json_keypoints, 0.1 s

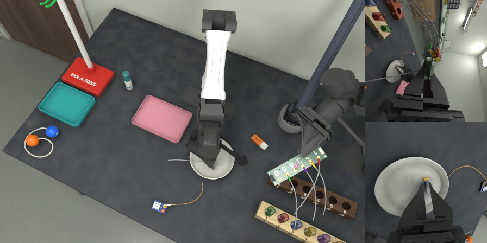R 282 -191 20, 27 -2 -96, 96 -3 27, 15. L 233 32 263, 85 -41 -34, 23 -29 93, 4. Camera 625 -123 1048, -39 -20 -90, -44 90 -1
{"right": {"points": [249.6, -189.2, 135.9, 265.3, -190.8, 15.7, 298.9, -192.0, 25.2]}, "left": {"points": [131.5, 81.8, 303.6, 235.7, 29.0, 273.6, 230.2, 36.0, 251.5]}}

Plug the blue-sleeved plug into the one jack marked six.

{"right": {"points": [249.6, -188.9, 133.8, 265.1, -190.6, 13.6, 298.7, -191.9, 23.0]}, "left": {"points": [131.8, 81.7, 303.6, 235.4, 29.3, 271.6, 230.7, 35.2, 253.1]}}
